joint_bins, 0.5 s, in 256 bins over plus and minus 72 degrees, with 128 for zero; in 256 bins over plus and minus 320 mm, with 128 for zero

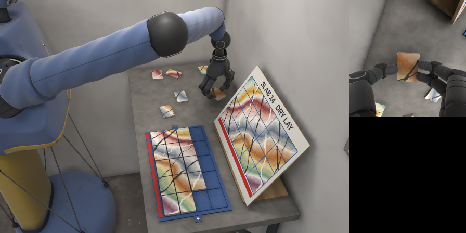R joints 115 12 -119 88 -67 24 -44, 827 29 891, 1 1 -100, -87 -49 -1, 41, tips 0 -33 160, 15 31 160, -15 31 160. Torso joints 556. Base. Camera 540 -1137 1810, 6 74 -66, 100 -10 -1

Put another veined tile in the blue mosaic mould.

128 152 135 157 120 116 202 44 128 128 128 128 128 128 128 128 128 128 128 128 128
